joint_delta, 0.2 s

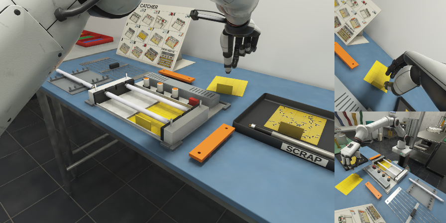R joints -2 47 55 8 37 -33, 926 97 117, 18 4 -98, 95 26 19, 20, tips 21 46 176, 33 87 178, 9 87 178, -14 57 94, -31 55 85. Torso joints 416. Base. Camera 182 -231 380, 67 55 -50, 64 -77 1

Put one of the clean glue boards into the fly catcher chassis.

R493518505523465499500t500500500m500500500r500500499l500500500 B500500500
